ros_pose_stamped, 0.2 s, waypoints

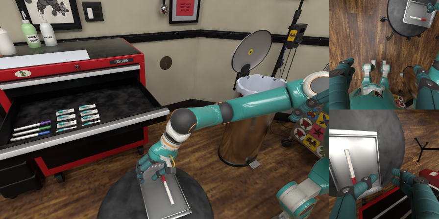R 722 -331 608, 44 -8 -90, 89 -12 45, 30, tips 0 -24 145, 12 23 147, -12 23 147. L 433 -75 885, 0 0 -100, 0 -100 0, 126, tips 0 75 145, 12 -74 147, -12 -74 147. Camera 834 -2 1105, -37 -74 -56, -90 44 2
right_pose: {position: {x: 0.7223, y: -0.3308, z: 0.6080}, orientation: {x: 0.734, y: 0.639, z: 0.143, w: 0.179}}
right_gripper: {position: 0.0300}
right_thumb: {thumb_x: 0.0000, thumb_y: -0.0242, thumb_z: 0.1453}
right_index: {index_x: 0.0115, index_y: 0.0229, index_z: 0.1470}
right_middle: {middle_x: -0.0115, middle_y: 0.0229, middle_z: 0.1470}
left_pose: {position: {x: 0.4329, y: -0.0753, z: 0.8852}, orientation: {x: 1.000, y: 0.000, z: 0.000, w: 0.000}}
left_gripper: {position: 0.1261}
left_thumb: {thumb_x: 0.0000, thumb_y: 0.0751, thumb_z: 0.1454}
left_index: {index_x: 0.0115, index_y: -0.0740, index_z: 0.1466}
left_middle: {middle_x: -0.0115, middle_y: -0.0740, middle_z: 0.1466}

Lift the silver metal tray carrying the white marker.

right_pose: {position: {x: 0.7322, y: -0.3332, z: 0.5874}, orientation: {x: 0.745, y: 0.649, z: 0.096, w: 0.123}}
right_gripper: {position: 0.0292}
right_thumb: {thumb_x: 0.0000, thumb_y: -0.0232, thumb_z: 0.1455}
right_index: {index_x: 0.0115, index_y: 0.0232, index_z: 0.1469}
right_middle: {middle_x: -0.0115, middle_y: 0.0232, middle_z: 0.1469}
left_pose: {position: {x: 0.4330, y: -0.0752, z: 0.8852}, orientation: {x: 1.000, y: 0.000, z: 0.000, w: 0.000}}
